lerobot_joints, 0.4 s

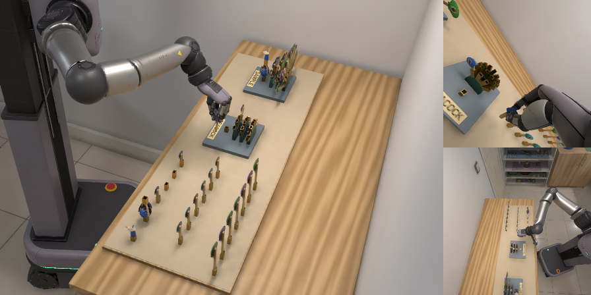R joints 109 70 67 124 -125 -80 79, 474 -246 135, -4 -10 -99, 92 -39 0, 0, tips 12 32 104, 14 48 105, 6 38 53, -8 35 48. Torso joints 766. Base. Camera 447 -1345 1015, 3 74 -67, 100 1 6
{"j1.pos": 109.4, "j2.pos": 70.2, "j3.pos": 67.0, "j4.pos": 124.0, "j5.pos": -125.1, "j6.pos": -79.9, "j7.pos": 79.0, "grip.pos": 0, "thumb_x.pos": 12.5, "thumb_y.pos": 31.8, "thumb_z.pos": 104.3, "index_x.pos": 13.6, "index_y.pos": 47.6, "index_z.pos": 105.5, "middle_x.pos": 5.6, "middle_y.pos": 38.0, "middle_z.pos": 52.9, "ring_x.pos": -8.3, "ring_y.pos": 34.8, "ring_z.pos": 48.0, "t1.pos": 766.1, "forward.pos": 0.0, "left.pos": 0.0, "turn_left.pos": 0.0}

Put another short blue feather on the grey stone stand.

{"j1.pos": 106.6, "j2.pos": 47.8, "j3.pos": 70.4, "j4.pos": 108.7, "j5.pos": -120.3, "j6.pos": -84.0, "j7.pos": 83.7, "grip.pos": 0, "thumb_x.pos": 14.0, "thumb_y.pos": 43.1, "thumb_z.pos": 100.2, "index_x.pos": 15.4, "index_y.pos": 36.0, "index_z.pos": 101.3, "middle_x.pos": 5.5, "middle_y.pos": 38.0, "middle_z.pos": 52.7, "ring_x.pos": -8.3, "ring_y.pos": 35.3, "ring_z.pos": 47.5, "t1.pos": 767.0, "forward.pos": 0.1, "left.pos": 0.1, "turn_left.pos": 0.0}
